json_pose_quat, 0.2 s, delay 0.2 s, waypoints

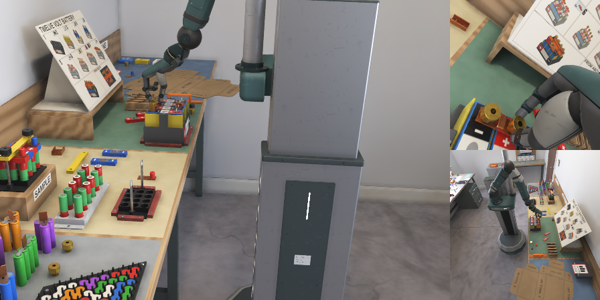R 183 480 954, 1 0 -100, 27 96 1, 6, tips 8 30 124, 17 59 126, 7 45 71. Base. Camera -1415 192 1431, 93 3 -37, 5 -100 4
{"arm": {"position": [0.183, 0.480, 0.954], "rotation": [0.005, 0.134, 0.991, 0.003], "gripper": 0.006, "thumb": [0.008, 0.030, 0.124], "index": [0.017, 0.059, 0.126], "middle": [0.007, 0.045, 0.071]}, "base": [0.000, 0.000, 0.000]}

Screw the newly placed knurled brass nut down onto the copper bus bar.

{"arm": {"position": [0.184, 0.479, 0.955], "rotation": [0.003, 0.138, 0.990, -0.001], "gripper": 0.014, "thumb": [0.015, 0.025, 0.125], "index": [0.016, 0.065, 0.126], "middle": [0.007, 0.045, 0.070]}, "base": [0.000, 0.000, -0.001]}
